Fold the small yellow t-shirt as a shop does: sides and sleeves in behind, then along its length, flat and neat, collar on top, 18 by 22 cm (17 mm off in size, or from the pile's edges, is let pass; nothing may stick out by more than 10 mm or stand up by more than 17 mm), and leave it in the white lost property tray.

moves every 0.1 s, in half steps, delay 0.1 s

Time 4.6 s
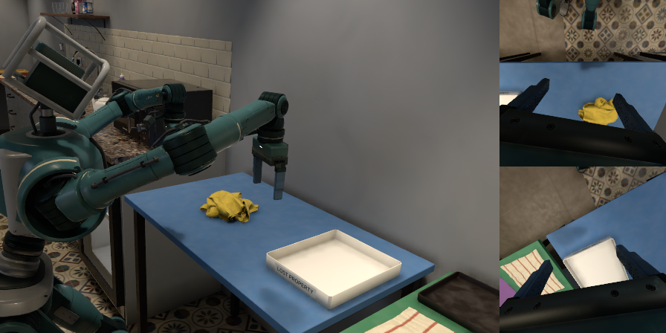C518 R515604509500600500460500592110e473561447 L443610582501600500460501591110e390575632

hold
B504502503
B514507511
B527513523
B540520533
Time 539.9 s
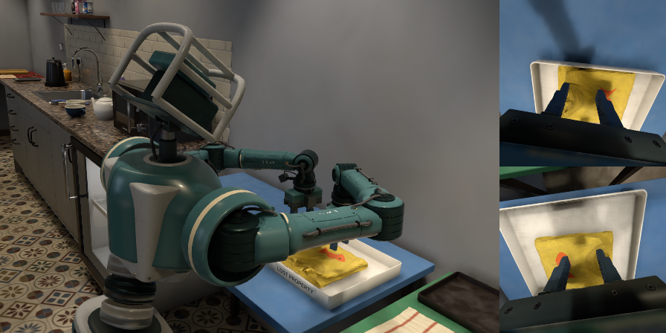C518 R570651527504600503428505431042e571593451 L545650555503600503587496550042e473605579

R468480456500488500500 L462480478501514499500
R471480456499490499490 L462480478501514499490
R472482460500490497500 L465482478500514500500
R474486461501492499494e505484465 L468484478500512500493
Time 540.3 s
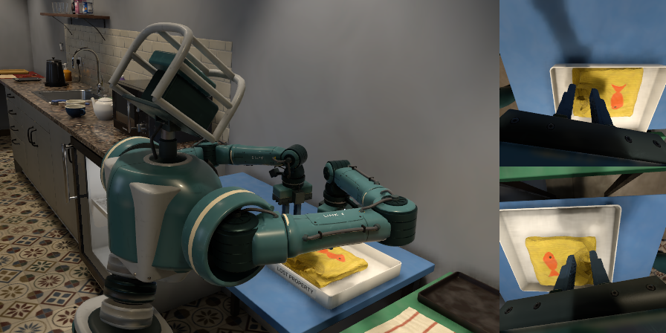C518 R563646518505600504434506425020e574590442 L537645550505600504591494541021e468603583

R476490464500492500500e503488472 L471488481501510501500
R479490467500492500495 L473490484503508500496
R482492473500494500500 L478492486500508500500
R488494479499496499500 L482494487500506500500
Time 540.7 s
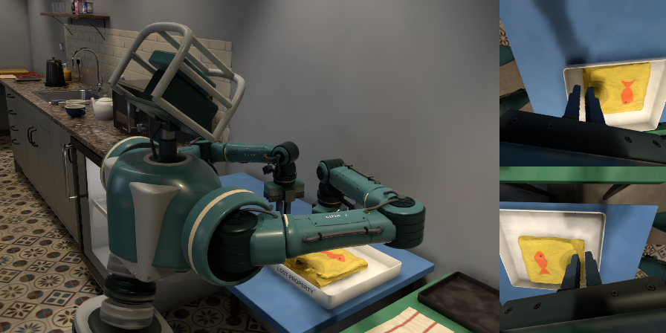C518 R558643510506600505439508421009e575588435 L530642546505600505594493534010e466602584

R490498484 L487496490500504500500
R493500490500498500500 L492498494500504500500
R497500494
hold
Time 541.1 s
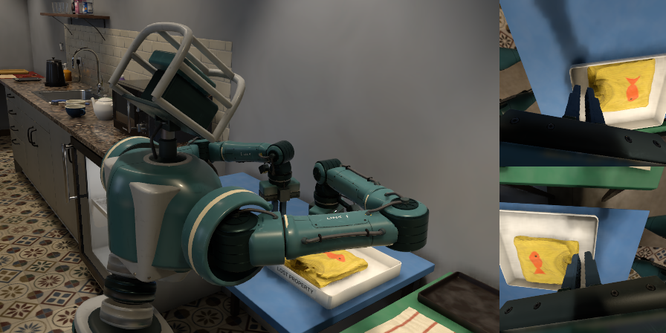C518 R556643507507600505441508420009e575588432 L527641544506600505595493530010e465602585

hold
hold
R500500503 L503502500
R503502506500502500505 L504502501500498500500
R504506513 L507504504500496500500
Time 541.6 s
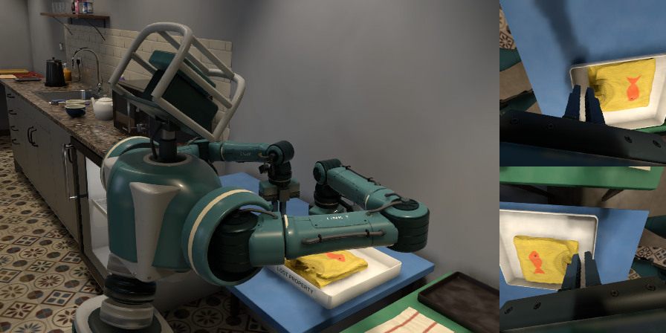C518 R556643507507600505441508420009e575588432 L528641544506600505595493530010e465602585

R505508517499504501500 L511508506500492500505
R508512526499508501500 L515512507499490501500
R511516528500510503505 L520516509499488501509
R511520531500510503500 L521518510499488501500
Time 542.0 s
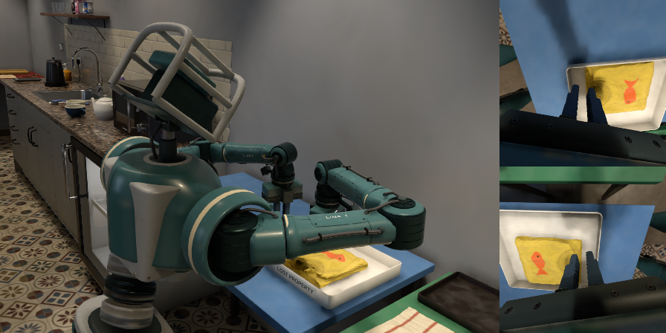C518 R558645511506600504437507422018e575589435 L530643545505600504593494535018e466603584

R511520528499510501505 L520520509499488501505
R511522531499512501500 L520522509499486501500
R514526531501512501505 L521526510499484501505
R514530528501512501500 L521530510499484501500
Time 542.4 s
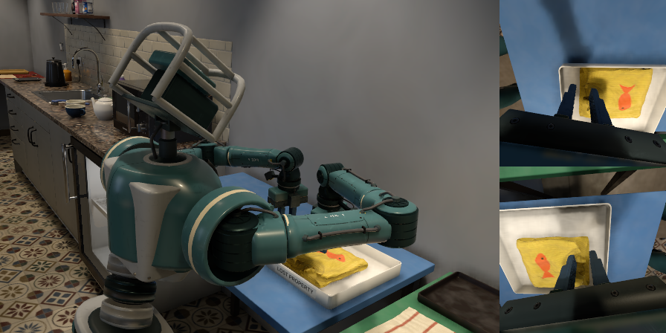C518 R560649517505600503431505428028e574591442 L534647547503600504590496544028e468605583

R512534527500514503506 L520532512497482500506
R512534524497514503500 L518534510497482500500
R514536520499514501504e494510523 L517538512499482501504
R514538514500510503500 L515538510499488501500
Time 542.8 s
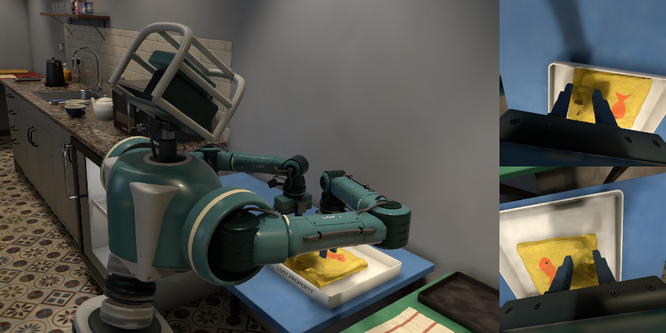C518 R562656523503600501425503434038e573595447 L539654550502600502583497555038e470608581

R513540513499506504503 L513540510497492503503
R510542510 L510542507
R507544507497500503500 L507542507497500503500
R506538503 L503540503
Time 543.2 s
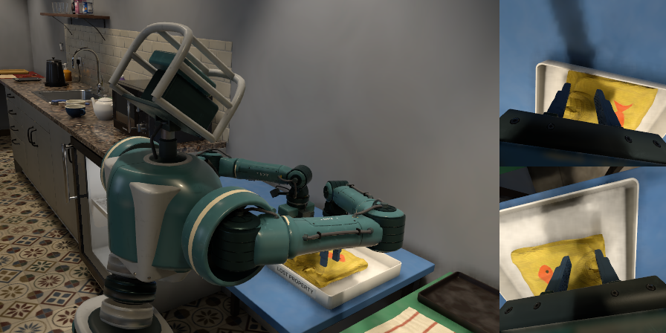C518 R565665525501600500422501437042e572599450 L541663551500600500580500560042e471611580

R503536500 L501536501499500501500
R500532500 L500534500
R499532499 L500532500
R500528500 L499526499
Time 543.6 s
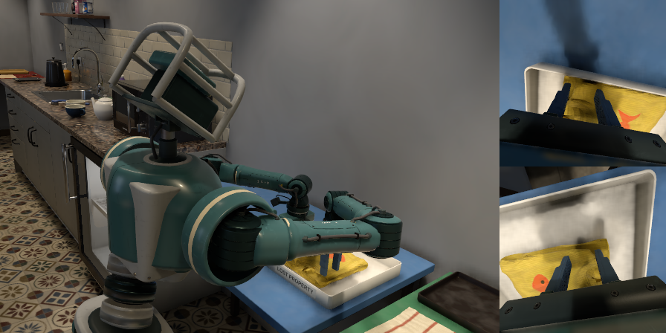C518 R565672525500600499422500437042e571603452 L542670552499600499580501560042e471615579

R500522500 L499520499
R500514500 L500514500
R500506500 L500508500
hold
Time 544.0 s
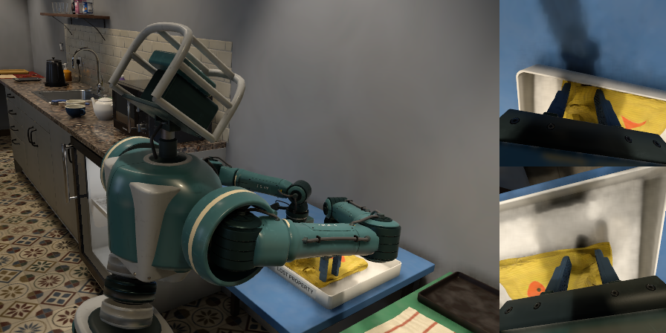C518 R565676525500600500422500437042e571605452 L541674552499600499580501560042e471617578

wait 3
R500502500
L500502500
R500504500
hold
L500502500
hold
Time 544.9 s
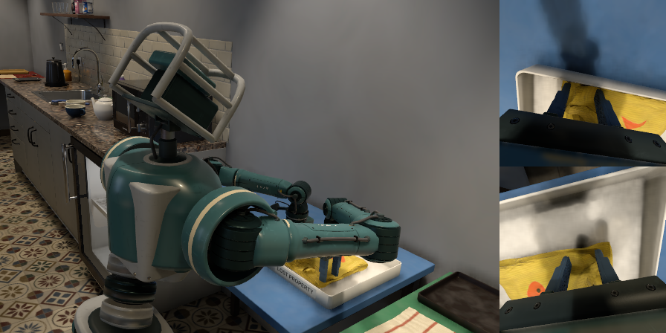C518 R565676525501600500422500437042e571606452 L541674552499600500580501560042e471617578

hold
L500502500
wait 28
R500502500500500503500 L500502500499500504500
R500502500497500506500 L500500500494500508500
R501504501497502506492 L503500500491500511492
R504504504 L506502503
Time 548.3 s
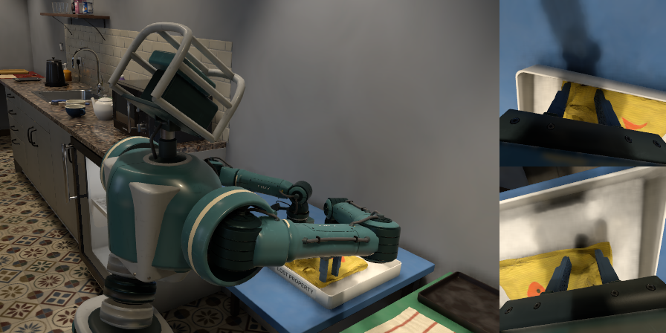C518 R565676525499600499422499437042e570606452 L541674552497600498580504560042e472617577

R506504506499500501490 L507504504497500503486
R507504504 L507504504
R507504504499500501490 L507502504500500500492
R508504506 L508502506
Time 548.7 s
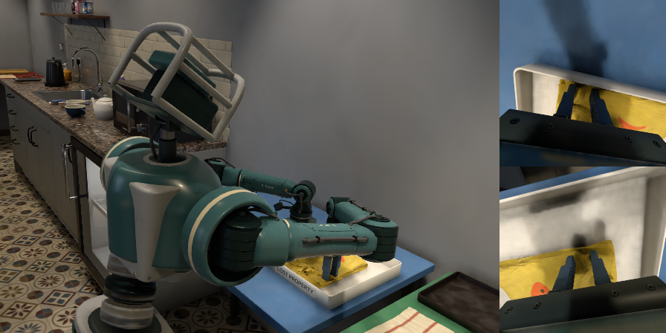C518 R566676526498600498422497438027e570606453 L543674552494600495580508560025e474617576

R508504506500500500491 L508504506500500500492
R508504506 L507504507
R508504506500500500495 L507504507500500500495
R508504506500500500495 L507504507500500500495
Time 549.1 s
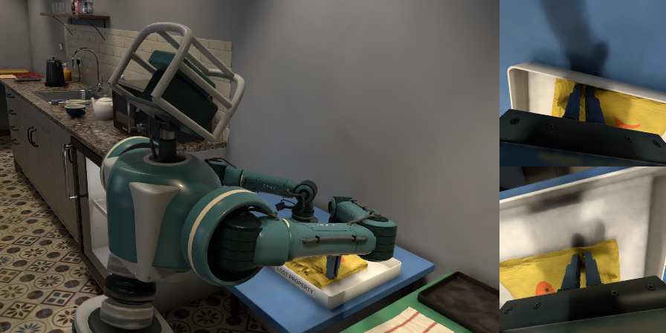C518 R568676527497600498422497438009e569606454 L544675553494600495580508559010e475617575

R507504504 L507504504
hold
hold
R501504501500500500490 L500504500501500501490
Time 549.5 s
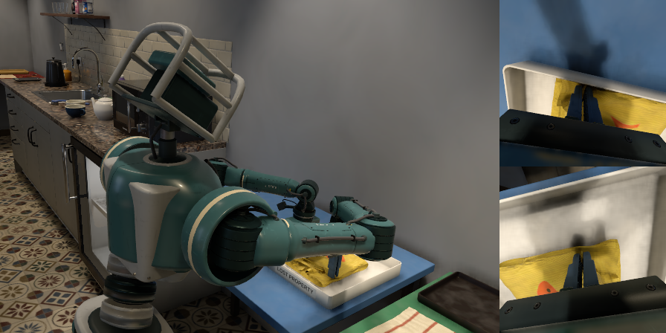C518 R569676528497600498422497438005e569607455 L545675554494600495580508559005e476617575

hold
L501504501500500500500
hold
hold
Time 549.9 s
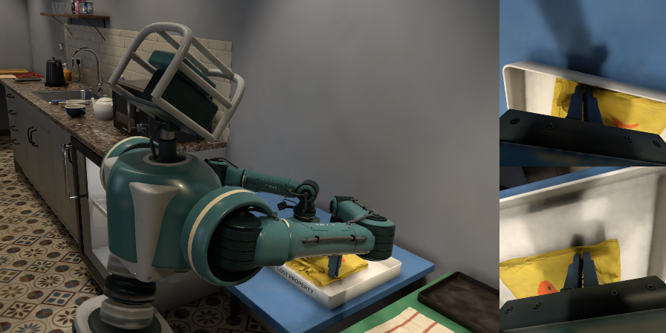C518 R569676528497600498422497438004e569607455 L545675554494600496580508559005e476617575

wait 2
R501502499 L499500501
R501498499 L499498501501500499500
R503494500501500499500 L500494500504500496500
R503488500 L501490501504500493500
R503484500501500496500 L501484501504500493500
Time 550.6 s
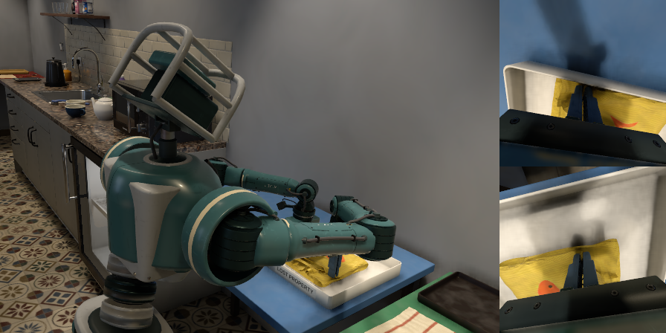C518 R569676528498600499422497438004e569606455 L545674554495600497580506560004e475616575

R501480501501500496500 L501480501504500493500
R501478501503500494500 L501478501504500493500
R501478501504500496500 L503478503504500493500
R501480501504500496500 L503480503504500496500
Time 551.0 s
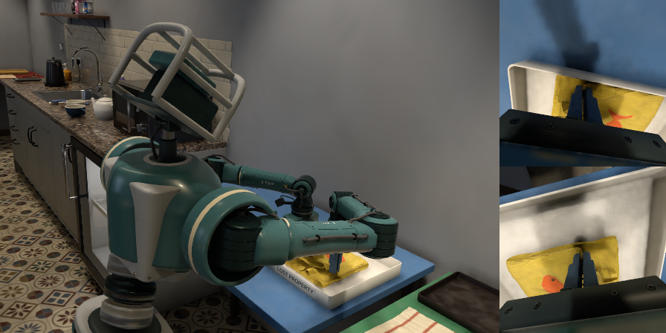C518 R569672528501600500422501438004e570604454 L546670555500600500580500560004e473615577

R503482503503500497500 L504482501504500496500
R504484501501500496500 L504486501
R503488500 L503488503503500497500
R500494500501500499500
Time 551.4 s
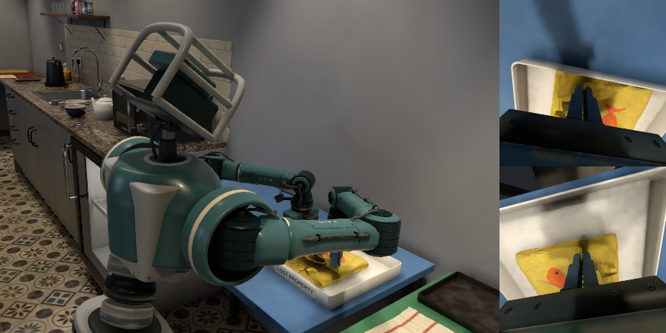C518 R570668529503600503422504438004e571602453 L546666555503600503580496560004e473613578

hold
hold
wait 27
R503496500 L503496500
R503492500501500499500 L504492501501500499500
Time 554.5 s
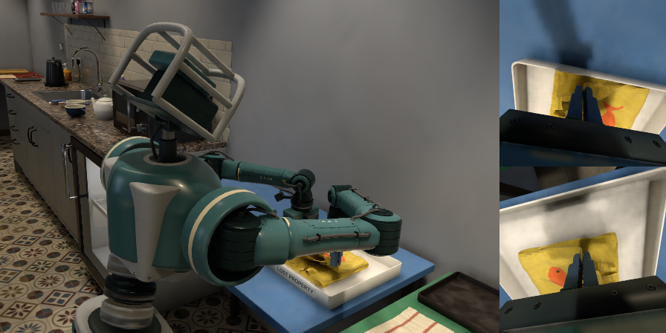C518 R570667529504600503422505438004e571602452 L546666555504600503580495560004e473613578

R504488501501500496500 L504486501501500496500
R504484501501500496500 L504482504
R506476503504500496500 L506476506501500496500
R508470503504500496500 L508470506504500496500
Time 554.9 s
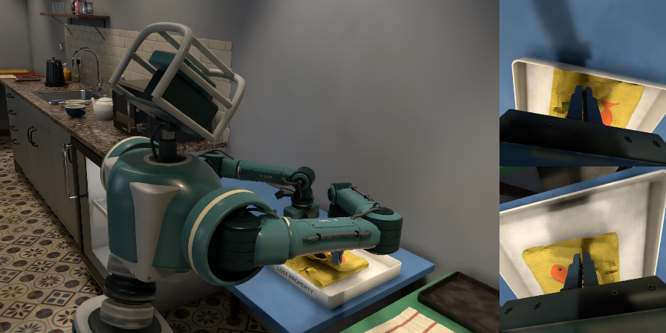C518 R571665529506600504422507438004e571601452 L547663556506600504580493560004e473611579

R508466503504500493500 L508466506506502494500
R507462502504500493500 L510464507507502493500
R508462500506500494500e503474489 L508464509506500492500e500488503
R508462500506500494500 L510462507504500493500e500484503
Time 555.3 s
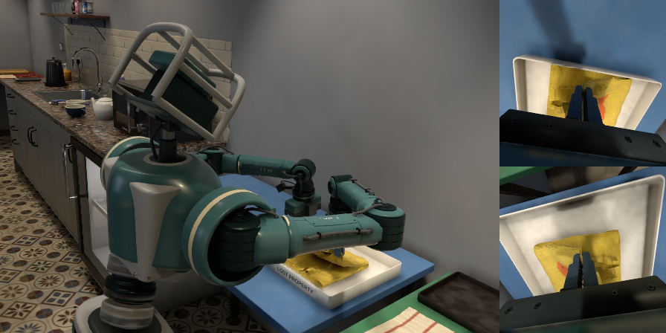C518 R572658529510599507422512438004e572597450 L549656557510599508580488559004e473608579

R506464500506500492500 L508462506504500493500e499478504
R506464500506500492500 L507464507507500493500
R507464499506500492500 L507466507507500493500
R507466499506500492500 L508466506506500492500
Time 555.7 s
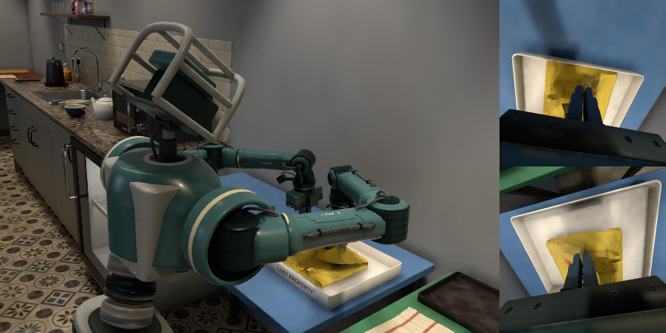C518 R574651529515598511423519439004e572592448 L550649558515598511579481558004e473604580

R504472499504500493500 L507472504504500493500
R503478500504500496500 L504478504503500494500
R503484500503500497500 L503486503503500497500
R501490499 L501490501503500497500
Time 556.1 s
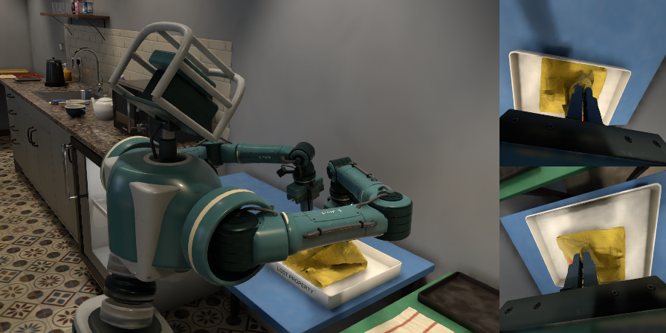C518 R575645529519597515424525440004e573590446 L552643559519597515578476558004e472602580

hold
L500498500
hold
hold
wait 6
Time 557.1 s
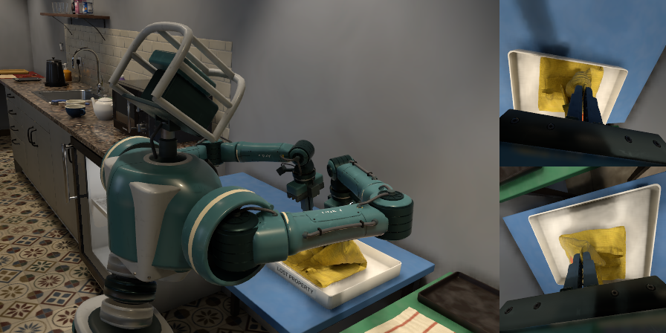C518 R575643529520597515424525440004e573589446 L552641560520597516578474558004e472601580

hold
L499500499
R499502499501500499500 L496502499
R496506496 L494506497
R493508493 L492508494501500499500
R489512491500500497500 L489512491
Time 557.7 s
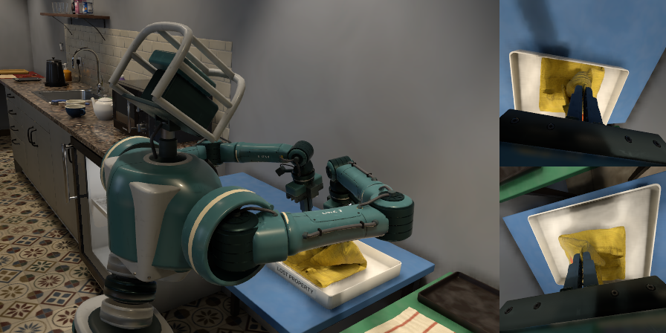C518 R574644529520597516424526440004e573589445 L551642559520597516578474557004e472601581

R486514489 L487514490501500499500
R485518487501498499500 L487518490501500499500
R485520487 L486520489503500497500
R486520489503500497500 L485520490
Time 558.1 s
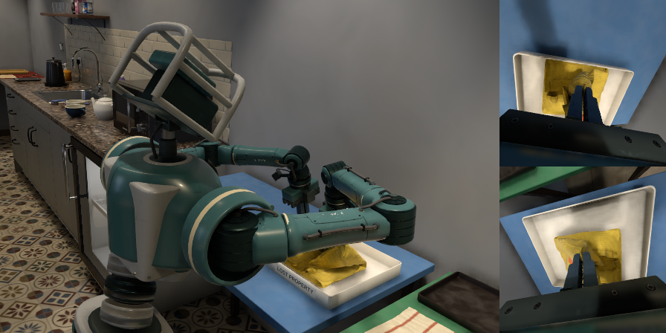C518 R571647526522596517425527440004e573591443 L549645557522596517577473557004e470603582

R486520489 L485520490
R486526489 L486526489501500499500
R485530487501500499500 L486530489
R485530487 L485530490501502499500
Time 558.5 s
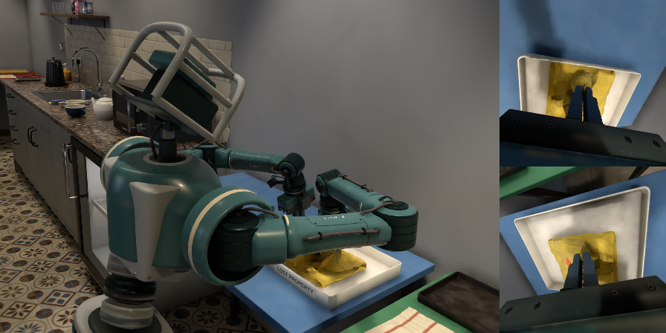C518 R568652524523596518425529440004e574593441 L546650554523596518577471557004e468606582

R486530489 L485530490501502499500
R487532490501500499500e500508500 L487530490501502499500
R490532490 L489532491501502499500
R492530491 L490532493
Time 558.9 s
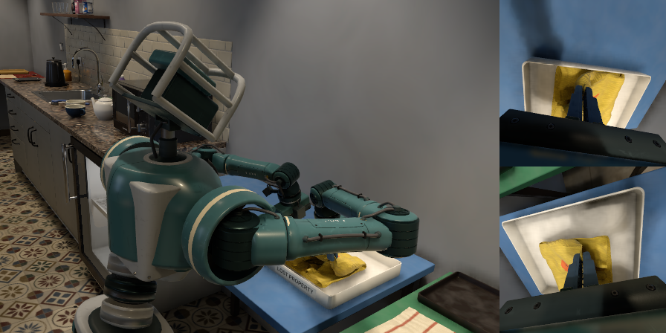C518 R566659522524595519426531440004e574596440 L543656552524595519577470556004e467609583

R492530494 L492530494
R493528496 L493526496
R493526496 L493526496
R494524494 L496526496
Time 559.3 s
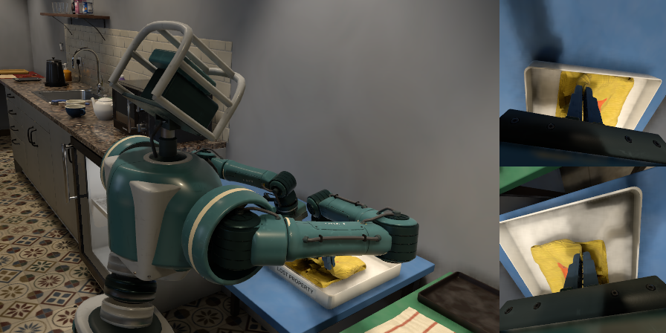C518 R564665520524595519426531441004e574598440 L541662551524595519577469555004e465612583

R496524496 L496524496
R499520499 L497520497
R499516499 L497516500
R500510500 L499512501
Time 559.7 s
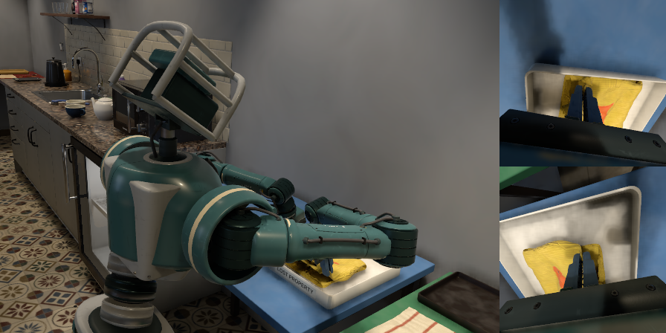C518 R563669520524595519426531440004e574601439 L540667550524595519577469555004e465614583

R500506500
L500502500
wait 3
R500498500
R500496500 L500496500
